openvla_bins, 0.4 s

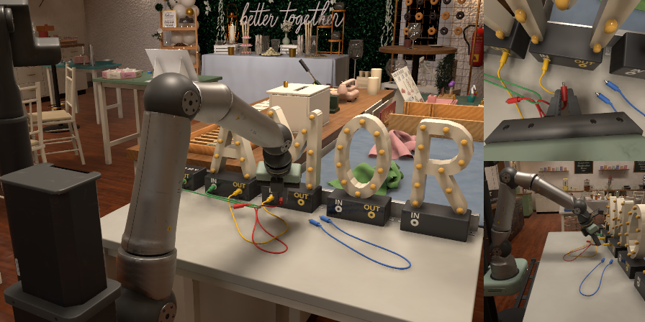R 106 102 1316, 11 69 71, 97 6 -21, 12. Base. Camera 1353, -1 -96 -30

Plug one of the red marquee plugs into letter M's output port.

156 140 142 129 172 142 0 128 128 128
